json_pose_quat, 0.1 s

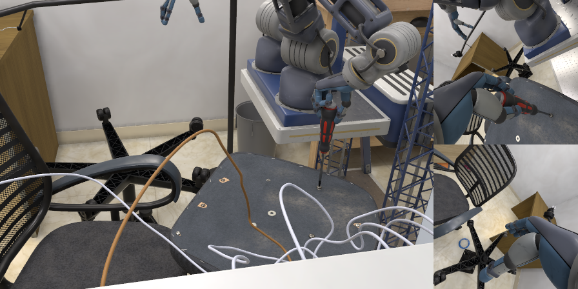R 521 7 952, 0 0 -100, 100 0 0, 81, tips 13 -10 103, 18 89 104, 3 90 105, -11 90 102. L 259 425 851, 3 -4 -100, -53 84 -4, 21, tips 14 -20 104, 21 -52 105, 7 -55 105, -8 -36 47. Camera 650 1224 1289, -16 -84 -51, -98 18 1
{"right": {"position": [0.521, 0.007, 0.952], "rotation": [0.000, -0.707, -0.707, 0.001], "gripper": 0.081, "thumb": [0.013, -0.010, 0.103], "index": [0.018, 0.089, 0.104], "middle": [0.003, 0.090, 0.105], "ring": [-0.011, 0.090, 0.102]}, "left": {"position": [0.259, 0.425, 0.851], "rotation": [0.007, -0.278, 0.960, -0.021], "gripper": 0.021, "thumb": [0.014, -0.020, 0.104], "index": [0.021, -0.052, 0.105], "middle": [0.007, -0.055, 0.105], "ring": [-0.008, -0.036, 0.047]}}

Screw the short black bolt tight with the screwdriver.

{"right": {"rotation": [0.000, -0.707, -0.707, 0.000]}, "left": {"position": [0.260, 0.425, 0.852], "rotation": [0.012, -0.509, 0.860, -0.018], "gripper": 0.005, "thumb": [0.013, -0.042, 0.097], "index": [0.020, -0.050, 0.104], "middle": [0.005, -0.038, 0.097]}}
